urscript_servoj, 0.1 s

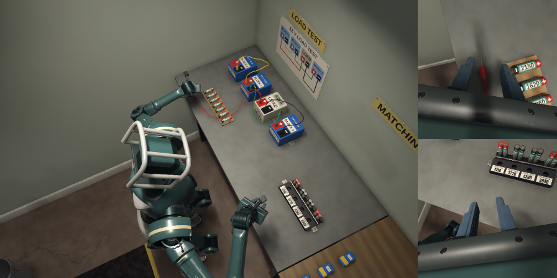R joints 83 63 -64 133 -97 69 27, 417 -135 222, 47 47 -75, 71 -71 0, 30. L joints -47 47 61 118 -146 92 63, 215 662 68, 10 58 -81, 98 -18 -1, 44. Torso joints 375. Base. Camera 251 -504 1471, 0 50 -87, 98 -15 -9
servoj([1.4431, 1.0976, -1.1167, 2.3218, -1.6952, 1.2045, 0.4692]) # right
rq_move(187) # right
servoj([-0.8181, 0.8278, 1.0561, 2.0548, -2.5554, 1.6021, 1.1038]) # left
rq_move(154) # left
set_torso([0.375])
set_base([0.000, 0.000, 0.0000])

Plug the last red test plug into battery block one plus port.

servoj([-0.8166, 0.8156, 1.0300, 2.0470, -2.5720, 1.5748, 1.1098]) # left
set_base([0.000, 0.000, 0.0001])
